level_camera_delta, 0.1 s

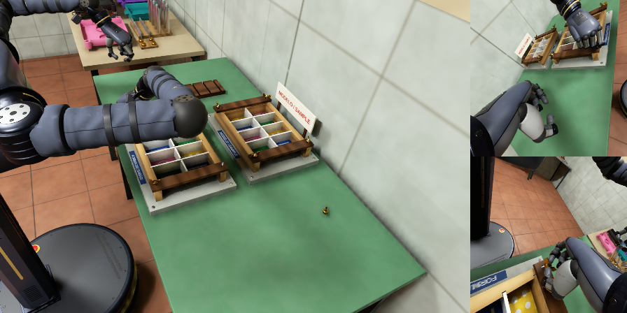R -291 712 898, 0 100 0, -91 0 41, 3, tips 17 34 106, 18 58 108, 6 45 63, -10 42 56, -22 42 51. L -376 629 1159, 1 100 0, -95 1 31, 12, tips 17 -28 107, 17 -67 108, 7 -44 74, -10 -40 66, -21 -39 60. Base. Camera 801, 6 68 73, 100 -9 0

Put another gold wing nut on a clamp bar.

R500503500500500500498t500504498i501495498m500500500r500500501l500500500 L500500500500500500499t500499500i500500500m500500500r500500500l500500500 B500500500
